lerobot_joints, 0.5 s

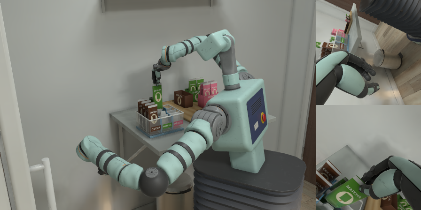R joints 133 60 -92 112 122 -115 144, 509 -129 248, 6 -4 -100, 87 -49 7, 0, tips 13 33 104, 20 45 105, 6 45 105. L joints 13 73 5 100 145 -97 -69, 433 376 21, 33 -16 -93, 23 97 -8, 13, tips 12 -27 104, 21 -53 105, 5 -52 105. Torso joints 182. Base. Camera -340 1252 701, 49 -80 -33, -86 -51 -2
{"right_j1.pos": 133.0, "right_j2.pos": 59.7, "right_j3.pos": -92.2, "right_j4.pos": 111.8, "right_j5.pos": 122.3, "right_j6.pos": -115.1, "right_j7.pos": 143.8, "right_grip.pos": 0, "right_thumb_x.pos": 13.1, "right_thumb_y.pos": 33.2, "right_thumb_z.pos": 103.9, "right_index_x.pos": 19.7, "right_index_y.pos": 44.8, "right_index_z.pos": 105.4, "right_middle_x.pos": 6.1, "right_middle_y.pos": 45.1, "right_middle_z.pos": 104.7, "left_j1.pos": 12.9, "left_j2.pos": 72.9, "left_j3.pos": 4.6, "left_j4.pos": 99.9, "left_j5.pos": 145.4, "left_j6.pos": -96.5, "left_j7.pos": -69.2, "left_grip.pos": 17, "left_thumb_x.pos": 12.2, "left_thumb_y.pos": -26.6, "left_thumb_z.pos": 104.0, "left_index_x.pos": 20.5, "left_index_y.pos": -52.5, "left_index_z.pos": 104.9, "left_middle_x.pos": 5.3, "left_middle_y.pos": -52.5, "left_middle_z.pos": 104.8, "t1.pos": 182.3, "forward.pos": 0.0, "left.pos": 0.0, "turn_left.pos": 0.0}

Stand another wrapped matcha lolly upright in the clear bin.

{"right_j1.pos": 126.0, "right_j2.pos": 57.6, "right_j3.pos": -95.7, "right_j4.pos": 117.3, "right_j5.pos": 112.0, "right_j6.pos": -110.2, "right_j7.pos": 150.5, "right_grip.pos": 0, "right_thumb_x.pos": 14.8, "right_thumb_y.pos": 46.0, "right_thumb_z.pos": 99.0, "right_index_x.pos": 18.0, "right_index_y.pos": 38.9, "right_index_z.pos": 103.1, "right_middle_x.pos": 4.4, "right_middle_y.pos": 40.0, "right_middle_z.pos": 102.0, "left_j1.pos": 12.8, "left_j2.pos": 72.9, "left_j3.pos": 4.7, "left_j4.pos": 100.0, "left_j5.pos": 145.4, "left_j6.pos": -96.5, "left_j7.pos": -69.2, "left_grip.pos": 17, "left_thumb_x.pos": 12.2, "left_thumb_y.pos": -26.5, "left_thumb_z.pos": 104.0, "left_index_x.pos": 20.5, "left_index_y.pos": -52.6, "left_index_z.pos": 104.9, "left_middle_x.pos": 5.3, "left_middle_y.pos": -52.7, "left_middle_z.pos": 104.9, "t1.pos": 182.3, "forward.pos": 0.0, "left.pos": 0.2, "turn_left.pos": 0.0}
